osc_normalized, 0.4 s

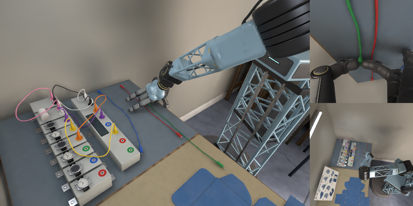R 579 -99 8, 28 -40 -87, 94 31 16, 4, tips 0 -17 157, 30 109 169, 0 11 160, -30 105 172. Base. Camera 756 662 612, -22 -76 -61, -97 21 9

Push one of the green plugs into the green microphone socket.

[0.001, 0.003, 0.030, 0.000, 0.000, 0.000, 1.00, 0.000, 0.024, -0.017, 0.000, 0.014, -0.014, 0.000, -0.034, -0.022, 0.000, 0.006, -0.010, 0.000, 0.000, 0.000]
